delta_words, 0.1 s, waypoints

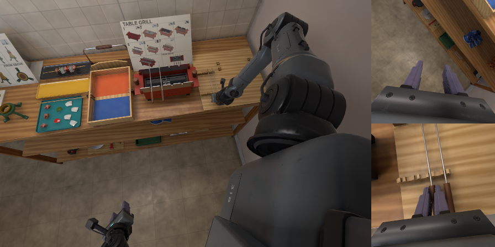R 189 894 526, -8 87 49, 99 0 17, 13. L -258 721 -90, -31 87 39, 66 -10 74, 46. Base. Head -69 69. Camera 932, 0 93 36, 100 0 0

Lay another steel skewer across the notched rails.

R up 12 tipaway 0 close 13 L right 0 B500500500 E501500
